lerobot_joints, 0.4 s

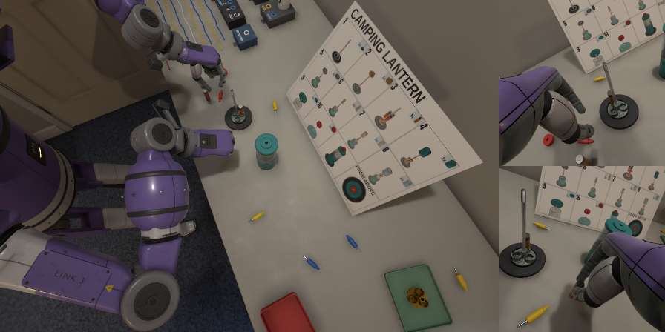R joints 62 42 -63 129 18 -93 92, 446 -101 71, 8 19 -98, 94 -33 2, 2, tips 15 34 124, 16 58 125, 7 44 63, -10 42 56. L joints 124 40 -124 121 39 -52 106, 485 69 105, 1 -20 -98, -100 5 -2, 10, tips 15 -29 124, 15 -66 125, 6 -43 73, -10 -40 66. Torso joints 468. Base. Camera 457 -393 681, 5 32 -94, 93 -37 -8
{"right_j1.pos": 62.4, "right_j2.pos": 42.3, "right_j3.pos": -63.1, "right_j4.pos": 129.0, "right_j5.pos": 18.1, "right_j6.pos": -92.7, "right_j7.pos": 91.6, "right_grip.pos": 2, "right_thumb_x.pos": 15.1, "right_thumb_y.pos": 34.0, "right_thumb_z.pos": 123.9, "right_index_x.pos": 16.2, "right_index_y.pos": 57.7, "right_index_z.pos": 124.9, "right_middle_x.pos": 6.5, "right_middle_y.pos": 43.7, "right_middle_z.pos": 63.2, "right_ring_x.pos": -10.0, "right_ring_y.pos": 42.2, "right_ring_z.pos": 56.3, "left_j1.pos": 124.3, "left_j2.pos": 39.7, "left_j3.pos": -124.4, "left_j4.pos": 121.1, "left_j5.pos": 38.9, "left_j6.pos": -51.9, "left_j7.pos": 106.2, "left_grip.pos": 11, "left_thumb_x.pos": 15.4, "left_thumb_y.pos": -28.8, "left_thumb_z.pos": 124.4, "left_index_x.pos": 14.9, "left_index_y.pos": -65.6, "left_index_z.pos": 125.4, "left_middle_x.pos": 6.2, "left_middle_y.pos": -42.6, "left_middle_z.pos": 73.3, "left_ring_x.pos": -9.7, "left_ring_y.pos": -40.4, "left_ring_z.pos": 65.6, "t1.pos": 467.6, "forward.pos": 0.0, "left.pos": 0.0, "turn_left.pos": 0.0}

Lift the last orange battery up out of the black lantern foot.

{"right_j1.pos": 60.5, "right_j2.pos": 44.1, "right_j3.pos": -63.7, "right_j4.pos": 129.2, "right_j5.pos": 17.1, "right_j6.pos": -91.0, "right_j7.pos": 92.1, "right_grip.pos": 0, "right_thumb_x.pos": 17.1, "right_thumb_y.pos": 45.9, "right_thumb_z.pos": 119.9, "right_index_x.pos": 18.0, "right_index_y.pos": 47.2, "right_index_z.pos": 121.4, "right_middle_x.pos": 6.5, "right_middle_y.pos": 44.7, "right_middle_z.pos": 62.6, "right_ring_x.pos": -9.9, "right_ring_y.pos": 42.3, "right_ring_z.pos": 56.2, "left_j1.pos": 127.2, "left_j2.pos": 35.7, "left_j3.pos": -125.1, "left_j4.pos": 110.3, "left_j5.pos": 54.8, "left_j6.pos": -34.2, "left_j7.pos": 80.5, "left_grip.pos": 11, "left_thumb_x.pos": 15.5, "left_thumb_y.pos": -28.8, "left_thumb_z.pos": 124.4, "left_index_x.pos": 14.6, "left_index_y.pos": -65.3, "left_index_z.pos": 125.3, "left_middle_x.pos": 6.2, "left_middle_y.pos": -43.7, "left_middle_z.pos": 74.3, "left_ring_x.pos": -9.8, "left_ring_y.pos": -41.1, "left_ring_z.pos": 65.0, "t1.pos": 468.9, "forward.pos": 0.0, "left.pos": 0.0, "turn_left.pos": 0.0}
